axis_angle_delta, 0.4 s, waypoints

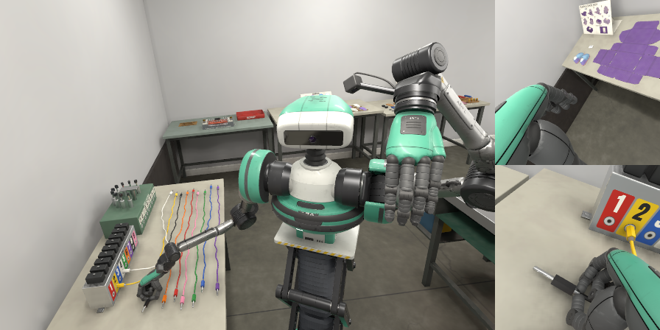R 303 -598 815, 32 14 -94, 40 -92 0, 0, tips 18 40 103, 19 56 105, 6 43 69, -10 40 61, -21 40 55. L 407 223 1500, 0 0 -100, -100 0 0, 96, tips 15 12 123, 21 -106 124, 4 -106 125, -13 -107 122, -28 -104 102. Base. Camera 887 200 1766, -81 -42 -40, -42 90 -9

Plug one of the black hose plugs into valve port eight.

right position: 0.1 0.0 3.7; rotation: -0.03 -0.95 0.30 0.1; thumb: 0.1 0.9 -0.4; index: 0.2 -1.1 -0.4; middle: 0.0 0.0 -0.5; ring: 0.0 0.1 -0.4; little: 0.0 0.1 -0.3
left position: 0.0 0.0 0.0
base: 0.0 0.0 0.0
